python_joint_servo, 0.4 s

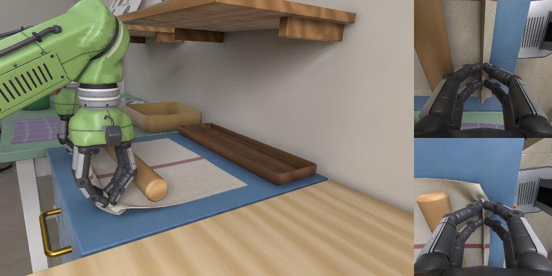R joints -5 -29 83 62 113 157 -57, 446 -164 816, 1 1 -100, -100 9 0, 0, tips 18 -5 146, 18 8 146, -18 8 147, -18 -6 147. L joints -19 -21 92 39 54 -140 68, 469 63 816, 0 0 -100, -100 9 0, 0, tips 19 5 147, 18 -8 147, -18 -6 147, -18 8 147. Torso joints 593. Base. Camera 307 -612 1049, 59 76 -28, 79 -61 4
right.servo_j([-0.087, -0.502, 1.452, 1.082, 1.965, 2.739, -0.999])
right.gripper.move(0.000)
right.move_thumb(0.018, -0.005, 0.146)
right.move_index(0.018, 0.008, 0.146)
right.move_middle(-0.018, 0.008, 0.147)
right.move_ring(-0.018, -0.006, 0.147)
left.servo_j([-0.333, -0.365, 1.598, 0.676, 0.945, -2.449, 1.185])
left.gripper.move(0.000)
left.move_thumb(0.019, 0.005, 0.147)
left.move_index(0.018, -0.008, 0.147)
left.move_middle(-0.018, -0.006, 0.147)
left.move_ring(-0.018, 0.008, 0.147)
torso.move(0.593)
base.move(0.000, 0.000, 0.000)

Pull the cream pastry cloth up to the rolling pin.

right.servo_j([-0.091, -0.475, 1.484, 1.088, 1.948, 2.723, -1.017])
right.move_thumb(0.019, 0.018, 0.131)
right.move_index(0.018, -0.025, 0.124)
right.move_middle(-0.018, -0.029, 0.122)
right.move_ring(-0.018, 0.031, 0.122)
left.servo_j([-0.334, -0.337, 1.585, 0.741, 0.940, -2.471, 1.215])
left.move_thumb(0.019, -0.022, 0.130)
left.move_index(0.018, 0.029, 0.121)
left.move_middle(-0.018, 0.031, 0.122)
left.move_ring(-0.018, -0.030, 0.121)
torso.move(0.590)
